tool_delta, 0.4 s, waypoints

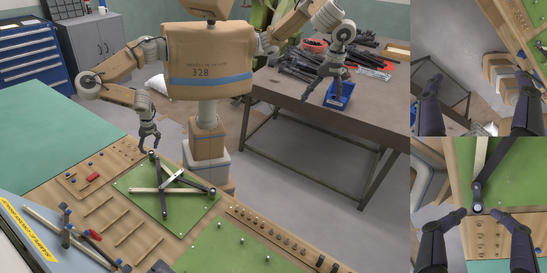R -245 823 953, 0 100 -1, -69 -1 -73, 41, tips 0 -29 146, 0 29 147. L 437 455 828, 0 100 0, -97 0 -24, 126, tips 0 75 146, 0 -74 147. Base. Camera 900, 2 61 79, 100 -3 0

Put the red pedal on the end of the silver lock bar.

R479573497499503540500t500500500i500500500 L499500500500500500500 B500500500
